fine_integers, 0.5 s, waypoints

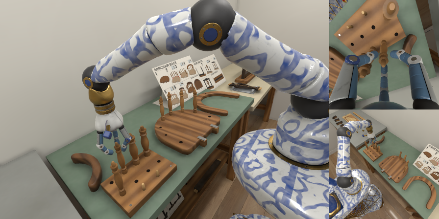R 542 319 157, 0 0 -100, 90 43 0, 33, tips 0 -24 147, 22 12 147, -21 12 147. Base. Camera 85 533 537, 61 -64 -47, -75 -65 -9
54192,31947,15662,16718,26595,-54,3317,0,-2403,14696,2173,1226,14712,-2139,1250,14695,0,0,0

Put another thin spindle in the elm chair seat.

54195,31971,15062,16703,26594,13,8,0,-1079,14416,717,370,14347,-683,386,14328,1,-2,8
